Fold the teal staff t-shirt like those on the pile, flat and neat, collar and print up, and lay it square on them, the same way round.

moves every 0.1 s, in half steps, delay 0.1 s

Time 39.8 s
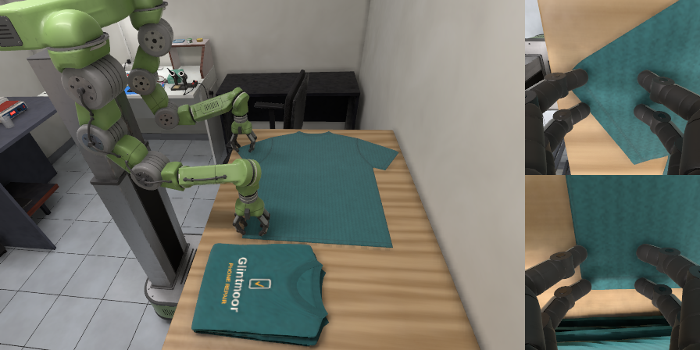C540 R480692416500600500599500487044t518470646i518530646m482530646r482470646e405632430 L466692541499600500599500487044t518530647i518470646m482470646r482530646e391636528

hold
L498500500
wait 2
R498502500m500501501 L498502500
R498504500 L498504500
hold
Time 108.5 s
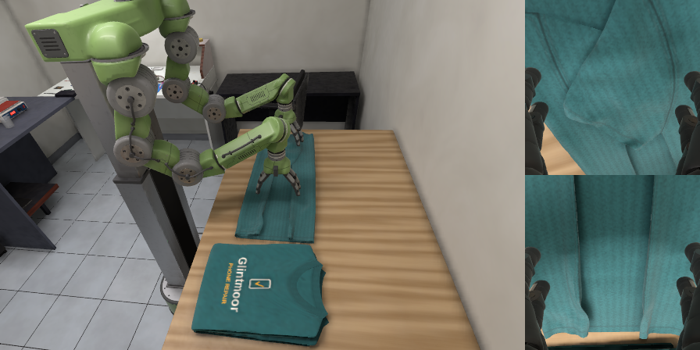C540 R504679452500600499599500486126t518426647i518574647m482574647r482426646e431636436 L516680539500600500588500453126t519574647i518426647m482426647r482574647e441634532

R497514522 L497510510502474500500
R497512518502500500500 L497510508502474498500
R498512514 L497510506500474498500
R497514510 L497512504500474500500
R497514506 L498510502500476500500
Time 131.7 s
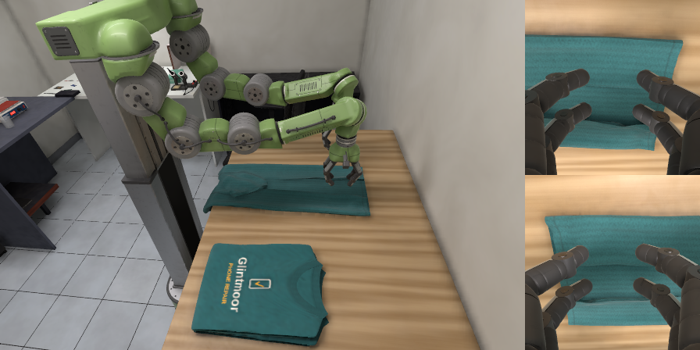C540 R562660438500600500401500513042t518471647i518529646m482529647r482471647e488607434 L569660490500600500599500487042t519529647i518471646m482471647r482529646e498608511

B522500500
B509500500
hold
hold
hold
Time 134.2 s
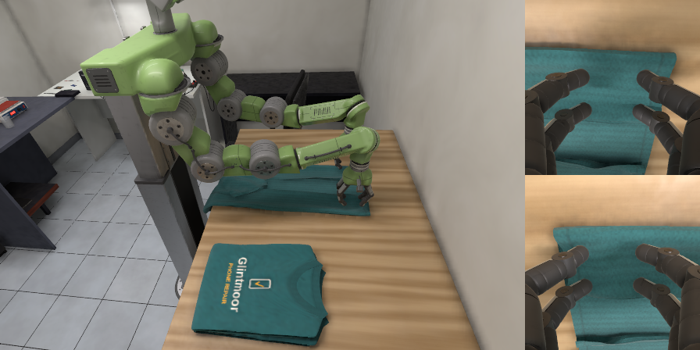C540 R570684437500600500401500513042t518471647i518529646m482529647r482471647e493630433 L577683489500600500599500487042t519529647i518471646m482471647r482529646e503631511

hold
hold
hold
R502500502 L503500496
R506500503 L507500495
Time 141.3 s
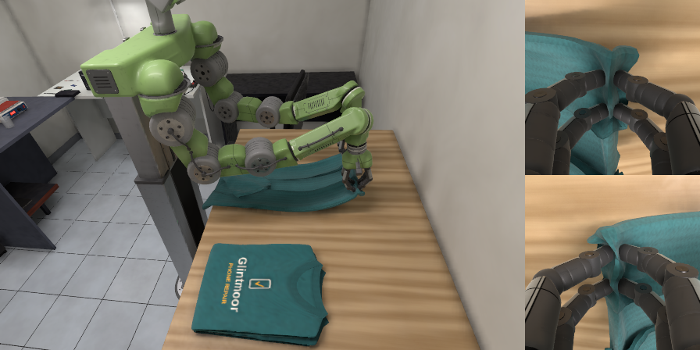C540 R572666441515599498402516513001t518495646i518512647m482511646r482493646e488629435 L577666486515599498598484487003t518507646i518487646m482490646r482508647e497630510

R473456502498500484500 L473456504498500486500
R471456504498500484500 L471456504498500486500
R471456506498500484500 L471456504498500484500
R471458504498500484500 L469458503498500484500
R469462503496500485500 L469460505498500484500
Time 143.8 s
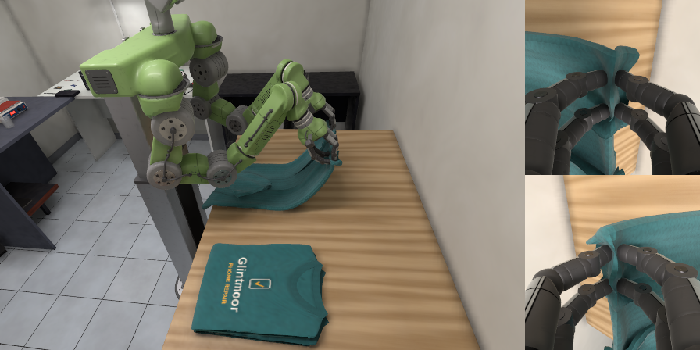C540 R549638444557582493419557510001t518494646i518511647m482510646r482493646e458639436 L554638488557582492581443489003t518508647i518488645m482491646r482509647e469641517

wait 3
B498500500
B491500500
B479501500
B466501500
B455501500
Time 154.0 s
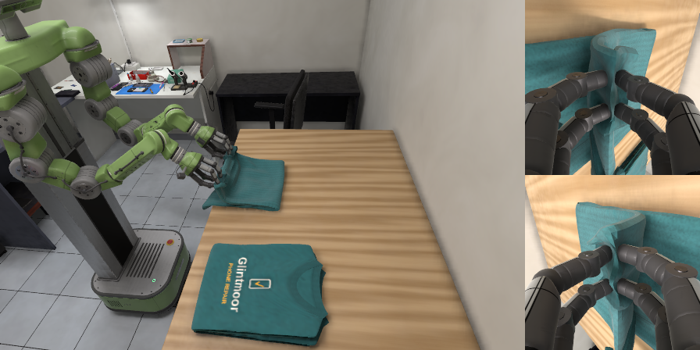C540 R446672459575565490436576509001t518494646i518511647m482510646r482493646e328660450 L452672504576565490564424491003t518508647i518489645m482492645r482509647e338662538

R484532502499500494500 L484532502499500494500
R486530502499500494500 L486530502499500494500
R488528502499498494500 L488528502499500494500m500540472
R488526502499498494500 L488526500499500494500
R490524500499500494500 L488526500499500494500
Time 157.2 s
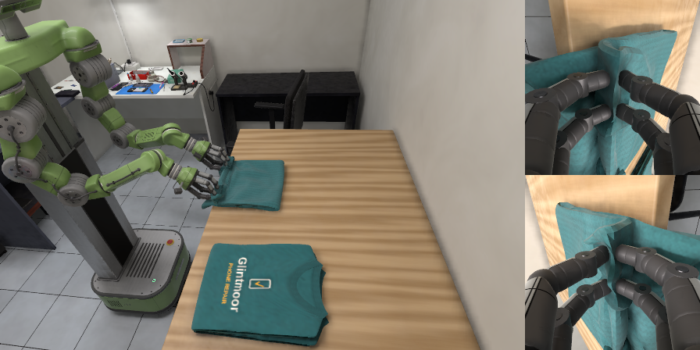C540 R441686459581557489443582508009t518487646i518512644m482512645r482489645e317665448 L447686504581557489557418492011t518515645i518488644m482489644r482512645e328666542

Rt500487500i500515501m500515501r500484501 Lt500512501i500486502m500485502r500515501
Rt500497499i500505500m500505500r500494500 Lt500503500i500495500m500494500r500505500
Rt500502500r500500501 Lm500500499
Rr500502500 Li500503499m500503499r500497499
Rt500502500i500496499m500495499r500504499 Lt500494499i500510498m500510498r500491498
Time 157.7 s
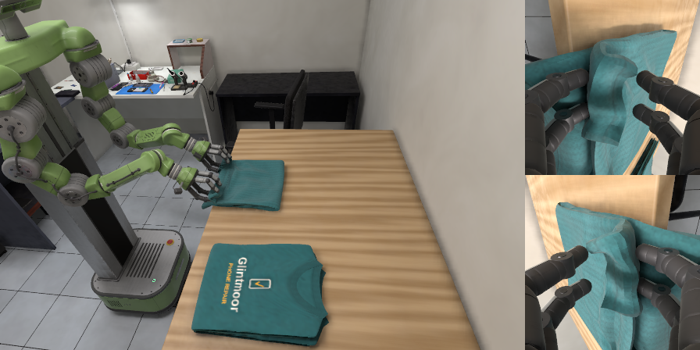C540 R441686459581557489443582508041t518472646i518529646m482529647r482471647e317665448 L447686504581557489557418492041t518529647i518471647m482472646r482528646e328666542

Rt500509498i500485496m500484496r500515496 Lt500490497i500516496m500516496r500485496
Rt500515495i500478493m500478493r500522493 Lt500490498
Rt500510497i500485496m500486496r500514496 Lt500494499i500507499m500507499r500493499
Rt500504500i500495500m500495500r500505500 Lt500498501i500501501m500501501r500499501
Ri500502503m500502503r500498503 Lt500500501i500498502m500498502r500502502
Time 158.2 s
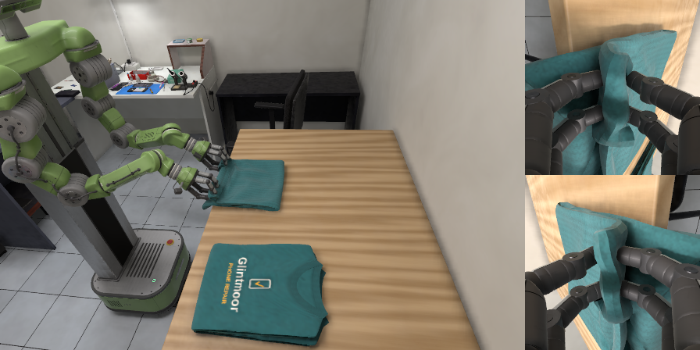C540 R441686459581557489443582508014t518483645i518513644m482514644r482486644e317665448 L447686504581557489557418492018t518519645i518484645m482485644r482516645e328666542

Rt500499502i500504503m500503503r500497503 Lm500498502
Ri500503502 Lt500501501r500502502
Rt500499501m500502501r500498501 Li500498501m500498501
Ri500501501
Ri500501501 Li500499501
R500500500500500502500i500501501m500501501 L498500500500500502500
R502498498501500508500r500499501 L500498500501500508500
R504498499502500514500i500501500 L502498500502500514500
R504498501503500519500 L504498499501500518500
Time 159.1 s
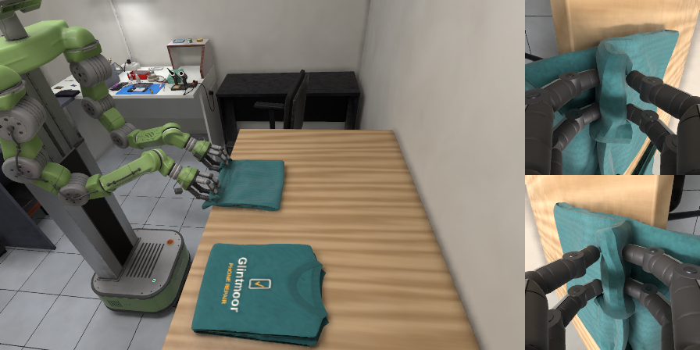C540 R442686459579561489440580508019t518482646i518517646m482517646r482483646e320664449 L448686505579560489560420492021t518519646i518482646m482482646r482518646e330665541

R502500500503500521500 L504498499503500521500r500501500
R502496500503500521500t500500501 L502498498503500521500
R500498498503500523500 L502498500503500523500m500500501
R502498498503500523500 L502500500504500525500i500499500
R502500500502500525500i500499500 L502498500504500525500
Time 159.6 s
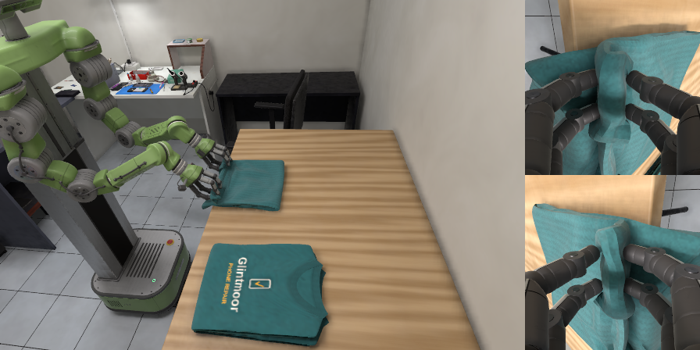C540 R442686459566575491426566510020t518481647i518518646m482517646r482483647e330660450 L448686504566575491574434490021t518519646i518482646m482482646r482519646e340662538

R502500500504500527500t500501500 L502500500504500525500
R502498500504500527500 L502500500504500525500
R500500500504500527500 L500500500504500527500
R496500499502500525500m500499500r500501500 L496498499502500527500
R488500500503500523500i500499500 L488500500503500523500
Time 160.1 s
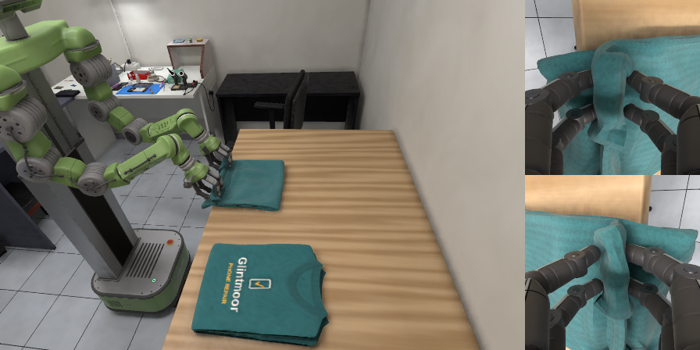C540 R443687459546589494412546512019t518482647i518517646m482517646r482483647e342654452 L449687504546588494588453488022t518519646i518481646m482482647r482519646e352655534

R477500503503500521500 L477502503503500521500
R469502505503500521500 L469502505503500521500
R465504505503500519500t500501500 L465502505503500521500
R467504505502502516500 L465504505504500517500
R467504505502502514500 L467504503502500512500
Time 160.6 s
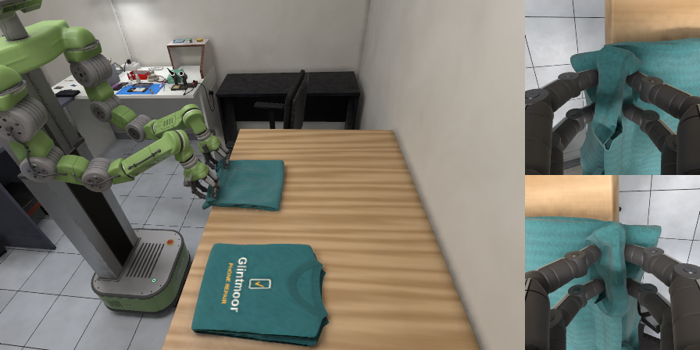C540 R436688460529596496405529513018t518482647i518516646m482516646r482483647e344651452 L442688505529596496595471487022t518519646i518481646m482482647r482519646e354652533

R467504505500500510500i500499500m500499500 L467506505500500510500
R469504503501500506500r500501500 L469504505501500506500
R469504503501500506500 L469504505501500506500
R467504505 L467502503
R467504505500500498500 L465504505500500498500
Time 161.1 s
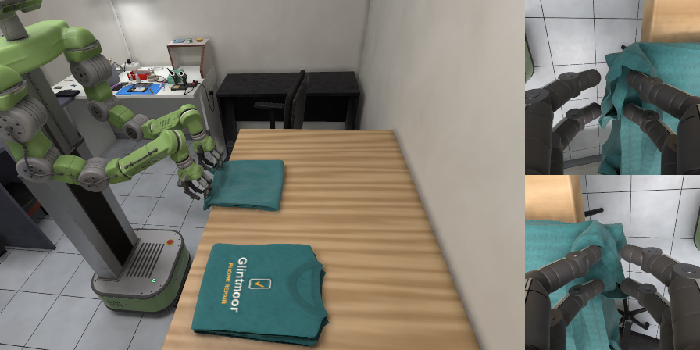C540 R427689461522598497403522514016t518483647i518515646m482515646r482484647e340651452 L433690506522598497597478486022t518519646i518481646m482482647r482519646e350653534

R463504504499500494500t500501500 L465504505499500494500t500504500i500495500m500494500r500505500
R463502504497500491500t500496500i500505500m500505500r500496500 L465502505499500492500t500509500i500491500m500490500r500509500
R465500505498500490500t500491500i500511500m500511500r500490500 L465500505500500490500
R467502505500500490500t500489500i500512500m500512500r500488500 L467502505500500490500
R469502503500500490500r500491500 L469502503499500492500
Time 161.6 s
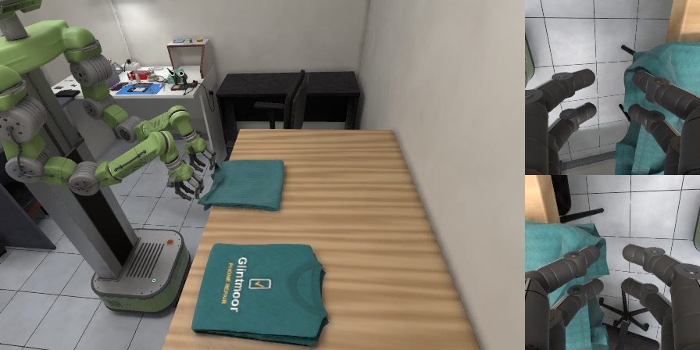C540 R418690462528596496405529513028t518478647i518521646m482521646r482479647e328655450 L424690508528596496595471487038t518528646i518474646m482474647r482527646e338657538

R473502504498500490500 L473500504498500490500
R475500504498500488500 L475500504498500488500
R477498503498500488500 L475500502498500488500
R477498503498500488500 L477498503498500488500
R479498503500500490500 L479496503498500488500
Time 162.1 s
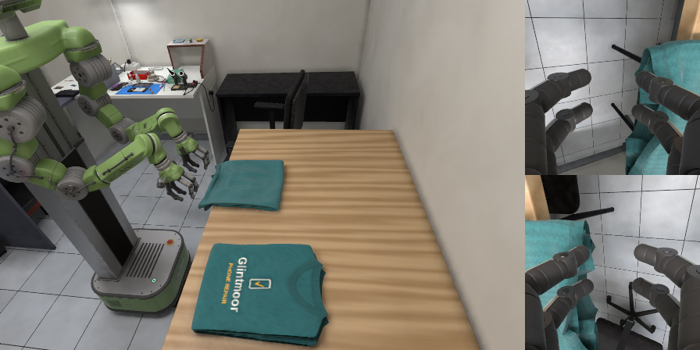C540 R412690463539592494409539513040t518472647i518528646m482528646r482472647e317658448 L418691508538592494591461487040t518528646i518472646m482472647r482528646e327660542

R481498503500500490500 L481498503500500490500
R486496502498500490500 L484498502500500490500
R488498502499500492500 L488498502499500492500
hold
hold
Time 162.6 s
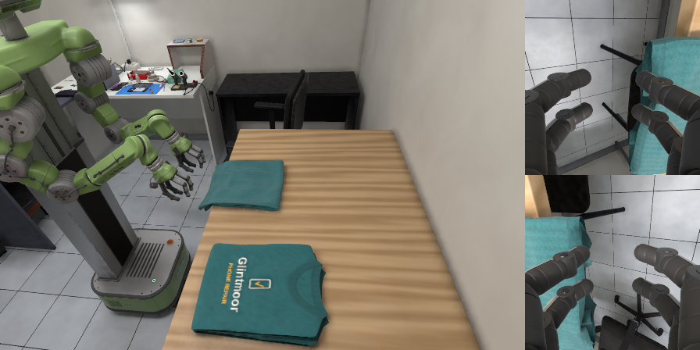C540 R409690464546588494412547512040t518472647i518528646m482528646r482472647e310659446 L414690509546588494588453488040t518528646i518472646m482472647r482528646e321661545

hold
hold
R498498500
hold
hold
hold
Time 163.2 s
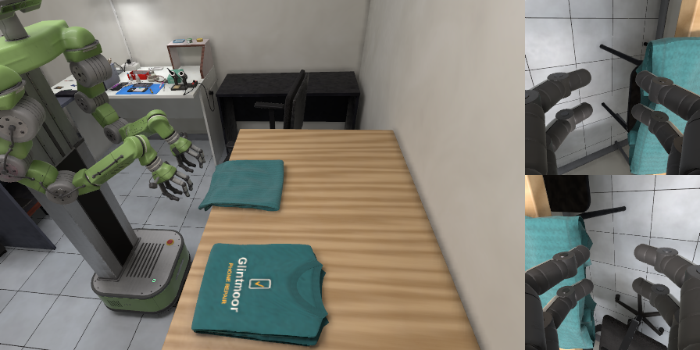C540 R409690464546589494412547513040t518472647i518528646m482528646r482472647e310659446 L414690509546588494588453488040t518528646i518472646m482472647r482528646e321661545

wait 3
B492500500
B478500500
B465500501
B460500501
B465500500
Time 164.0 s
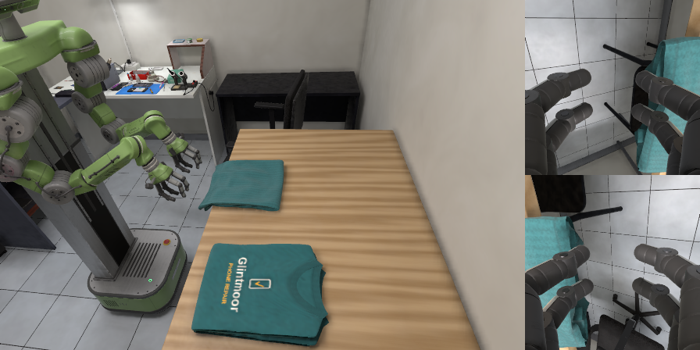C540 R399690465546589494412546512040t518472647i518528646m482528646r482472647e297659448 L405690510546589494588454488040t518528646i518472646m482472647r482528646e308661547

B480500500
L512506498
R521510497500500502500
hold
hold
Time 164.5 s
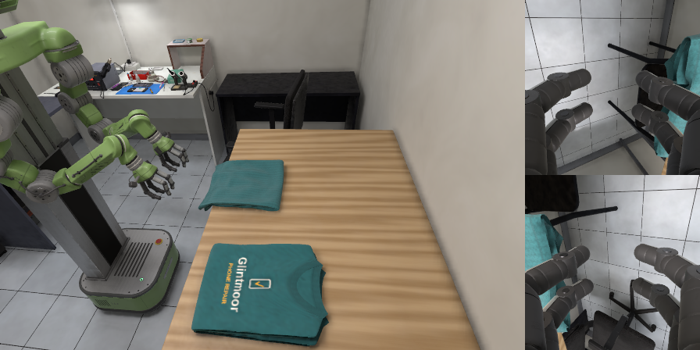C540 R392690466546588494412547512040t518472647i518528646m482528646r482472647e293660448 L398691511546589494588454488040t518528646i518472646m482472647r482528646e304661547

hold
hold
hold
hold
hold
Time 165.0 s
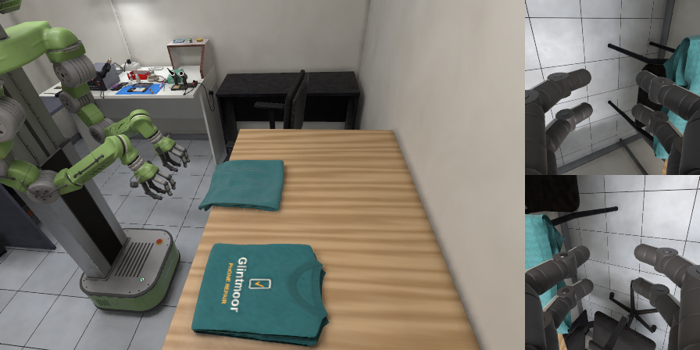C540 R391689466547588494413547512040t518472647i518528646m482528646r482472647e293659448 L396690511547588494587453488040t518528646i518472646m482472647r482528646e304661547

R505502497499500496500t500499500i500501500m500501500r500499500 L506502501499500496500t500501500i500498500m500498500r500502500
R503502496500500490500t500493500i500507500m500507500r500493500 L504502501499500492500t500507500i500492500m500492500r500507500
R501502494498500488500t500488500i500512500m500513500r500488500 L502502502498500488500t500512500i500487500m500487500r500513500
R501504492498500488500t500484500i500517500m500517500r500483500 L502502502498500486500t500517500i500483500m500483500r500517500
R503504492498500486500t500482500i500519500m500519500r500482500 L506504503498500486500t500518500i500481500m500481500r500519500
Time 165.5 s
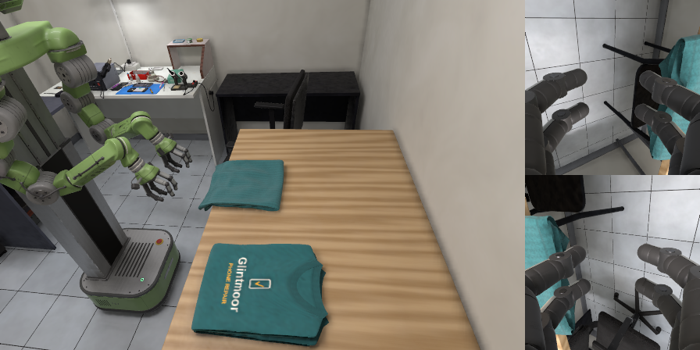C540 R392690465552585493416553512055t518464647i518535646m482535647r482465647e289661447 L398691511552585493584448488057t518537646i518464646m482464647r482536647e300663549

R507506493498500486500t500482500i500519500m500519500r500481500 L508506501498500486500t500518500i500481500m500481500r500519500
R507506493498500486500t500482500i500519500m500519500r500481500 L508506501498500486500t500517500i500481500m500481499r500519500
R507506493498502484500t500482500i500519500m500519500r500481500 L508506501498500484500t500516501i500481500m500481500r500519500
R507504493498502484500t500484500i500519500m500519500r500481499 L510506503498500484500t500516501i500482500m500482500r500518500
R507506493496500483500t500488500 L510506502496502483500t500510501m500488500
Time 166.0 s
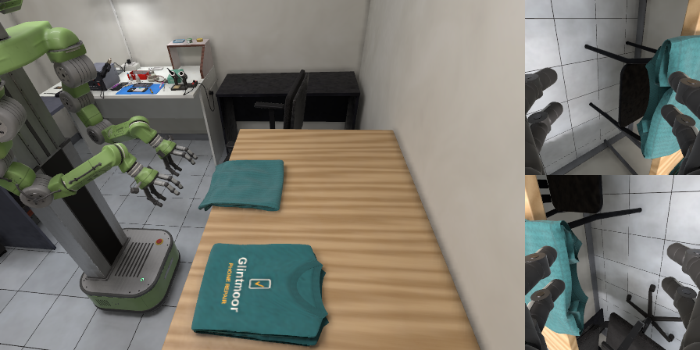C540 R395692463563577491424564511113t518435647i518564647m482564647r482436647e284663445 L401692512563577492576436489113t518564647i518435647m482435647r482565647e295664552

R509506495497500481500 L510504500497502481500t500508500
R510506498497500479500t500497500r500498500 L510506500497500481500t500504499
R510506498499500480500 L512508500497500481500t500502499
R510506498499500482500 L512506498497500479500
R512508498497500481500 L512506498497500479500
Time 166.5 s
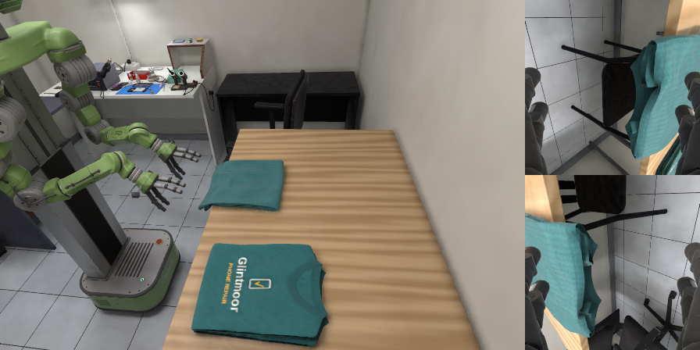C540 R398693462575565490436576510126t518426647i518574647m482574647r482426646e279664443 L405694512575566489565425490126t518574647i518426647m482426647r482574647e291666554

R514508498495500479500 L514508498497500479500
R517508496497500479500 L516508498497500479500
R517508496497500479500 L516508498497500479500
R517508496497500479500 L514508498497500479500
R514508498497500479500 L514508498497500479500
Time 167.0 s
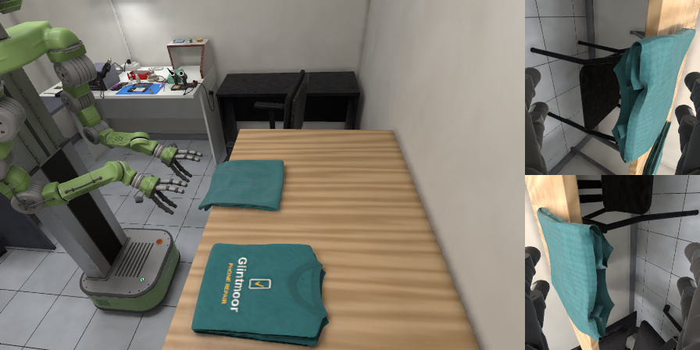C540 R403695461586550488451587507126t518426647i518574647m482574647r482426646e277666442 L410695511586550488550413492126t518574647i518426647m482426647r482574647e288667556

R514506498497500479500 L514508498497500479500
R514506498497500479500 L514506498497500479500
R515506496497500479500 L516504498499500480500
R514506498499500482500 L514506498499500482500
R514506498498500484500 L514506498497500481500
